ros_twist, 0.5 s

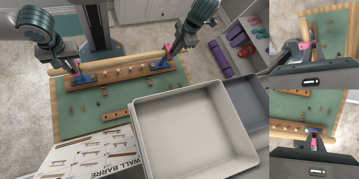R 532 -136 232, 0 0 -100, 0 -100 0, 18. L 529 374 232, 0 0 -100, 100 1 0, 18. Base. Camera 838 16 772, -27 18 -95, 25 96 11

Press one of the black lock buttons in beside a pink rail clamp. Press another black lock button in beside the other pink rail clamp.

right_twist: {linear: {x: -0.001, y: 0.000, z: -0.028}, angular: {x: 0.00, y: 0.00, z: 0.00}}
right_gripper: {position: 0.000}
left_twist: {linear: {x: -0.001, y: -0.001, z: -0.028}, angular: {x: 0.00, y: 0.00, z: 0.00}}
left_gripper: {position: 0.000}
cmd_vel: {linear: {x: 0.000, y: 0.000}, angular: {z: 0.000}}
